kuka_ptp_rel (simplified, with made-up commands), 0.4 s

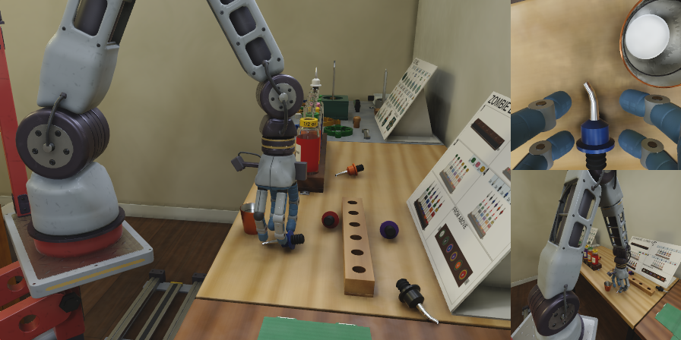R joints 36 19 134 -8 28 -64, 609 -238 33, -4 -5 -100, 82 57 -6, 37, tips 18 -26 147, 18 27 146, -18 26 147, -18 -27 147. Torso joints 328. Base. Camera 148 -830 400, 54 78 -31, 82 -57 -1

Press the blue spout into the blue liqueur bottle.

PTP_REL {A1 0.14, A2 1.40, A3 0.28, A4 -0.50, A5 -1.67, A6 0.42}
GRIP(37.0)
